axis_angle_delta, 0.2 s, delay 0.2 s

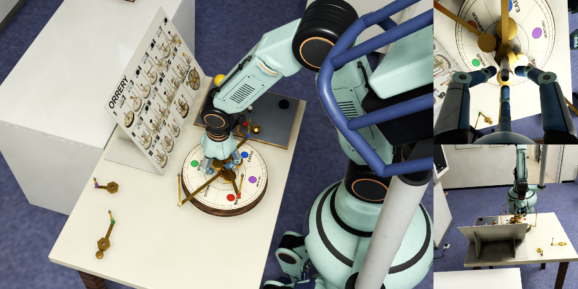R 347 -4 125, -2 -5 -100, -65 76 -3, 38, tips 0 -27 147, 23 13 147, -24 13 146. Base. Camera 113 698 1265, 19 -54 -82, -92 -38 4

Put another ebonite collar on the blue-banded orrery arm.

position: 0.0 0.0 3.9; gripper: 3.9; thumb: 0.0 0.0 0.0; index: 0.0 0.0 0.0; middle: 0.0 0.1 0.0
